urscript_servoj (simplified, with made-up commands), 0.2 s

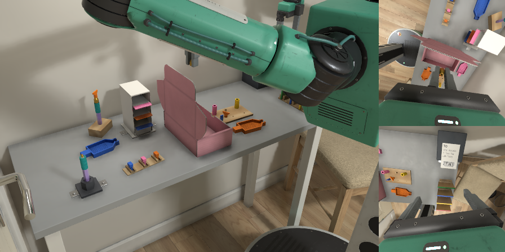R joints 91 70 -77 128 -81 101 -121, 435 -321 264, 0 0 -100, 0 -100 0, 110. L joints 121 43 -110 120 110 -80 157, 476 166 284, 1 -1 -100, 100 -8 1, 14. Torso joints 616. Base. Camera -179 882 667, 58 -62 -53, -73 -68 0
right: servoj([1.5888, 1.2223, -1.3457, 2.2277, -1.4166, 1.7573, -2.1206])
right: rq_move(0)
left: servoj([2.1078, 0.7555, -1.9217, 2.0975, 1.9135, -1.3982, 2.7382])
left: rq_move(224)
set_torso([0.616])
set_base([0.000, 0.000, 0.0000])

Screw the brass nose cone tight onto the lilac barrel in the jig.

right: servoj([1.5910, 1.2210, -1.3446, 2.2263, -1.4148, 1.7601, -2.1203])
left: servoj([2.1538, 0.8971, -1.9654, 2.0882, 1.9061, -1.4625, 2.7688])
left: rq_move(255)
set_torso([0.615])
